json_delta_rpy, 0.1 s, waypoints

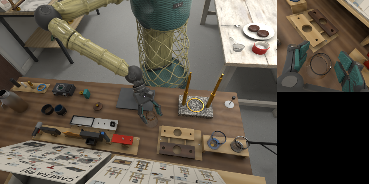R 737 -375 89, 67 12 -73, 18 -98 0, 74. Camera 1103 -476 846, -57 9 -81, 30 95 -11

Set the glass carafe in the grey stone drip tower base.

{"arm": {"position": {"x": 0.0, "y": 0.1, "z": 0.1}, "rotation": {"roll": 0.3, "pitch": 0.4, "yaw": 0.7}, "grip": 0.31}}
